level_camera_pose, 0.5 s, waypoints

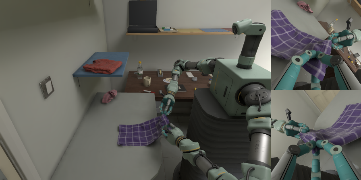R 181 627 828, -38 28 -88, -18 91 37, 1, tips 0 -8 148, 8 5 149, -7 5 149. L 167 638 696, -30 27 91, 22 -91 34, 0, tips 0 5 148, 6 -2 149, -9 -7 149. Base. Camera 1543, -1 48 88, 100 2 0
R545657457462528412482591537001t500500500i500500500m500500500 L542660424470527591522409534000t500500500i500500500m500500500 B500500500

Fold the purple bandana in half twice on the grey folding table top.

R545645457462528412482591537039t500527482i465479469m535479469 L542647424470527591522409534041t500473481i465519469m536522469
